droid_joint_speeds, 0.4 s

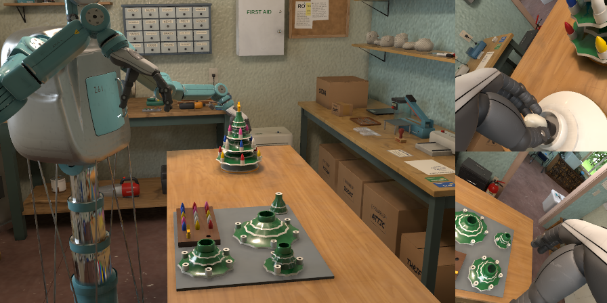R joints 48 67 -17 119 68 -96 33, 429 -371 413, 0 0 -100, 100 0 0, 96, tips 15 -12 123, 21 106 124, 4 106 125. L joints 22 46 21 42 61 -62 -59, 411 646 82, -1 1 -100, -100 8 1, 20, tips 17 -29 124, 23 -62 124, 7 -64 124. Torso joints 509. Base. Camera 921 -1424 619, -25 93 -28, 97 26 -2

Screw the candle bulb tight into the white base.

[0.00, 0.00, 0.00, 0.00, -0.01, 0.01, 0.00, 0.00, 0.000, 0.000, 0.000, 0.000, 0.000, 0.000, 0.000, 0.000, 0.000, -0.42, -0.32, 0.16, 0.92, -1.23, 0.24, 2.20, 0.77, 0.001, 0.003, -0.002, 0.000, 0.000, 0.000, 0.000, 0.000, 0.000, 0.002, 0.000, 0.000, 0.000]
